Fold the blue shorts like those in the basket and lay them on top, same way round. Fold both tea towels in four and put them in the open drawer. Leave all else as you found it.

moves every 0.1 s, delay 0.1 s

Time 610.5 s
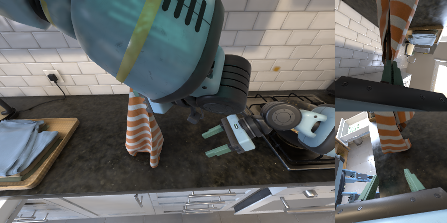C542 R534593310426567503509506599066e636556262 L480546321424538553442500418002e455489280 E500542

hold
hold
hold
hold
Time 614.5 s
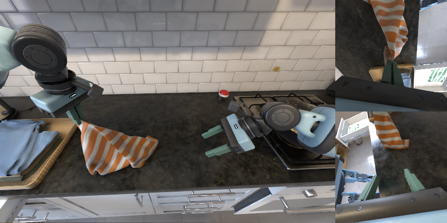C542 R534593310426567503509506599066e635556262 L431571318481598507464499407002e378512271 E500542

hold
hold
hold
hold
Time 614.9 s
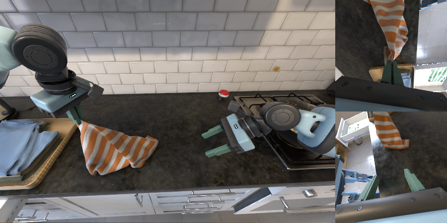C542 R534593310426567503509506599066e636556262 L431571318481598507464499407002e378512271 E500542

hold
hold
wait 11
R497500503504495497500
R495501507508490494497
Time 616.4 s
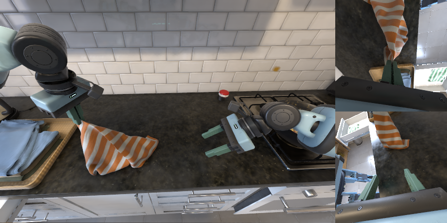C542 R533594310427568502506504600066e635556263 L431571318481598507464499407002e378512271 E500542

R493501509510487493500
R493501508510487493497
R492501508510488492500e487494519
R491501509510488493500e486492520
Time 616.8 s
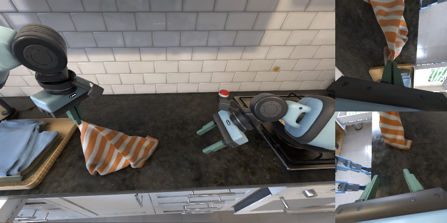C542 R530594314435576499487490599062e629555271 L431571318481598507464499407002e378512271 E500542

R491501509510488493500e486494519
R490501509510488493497
R490500509510488493500
R489501509510488493500
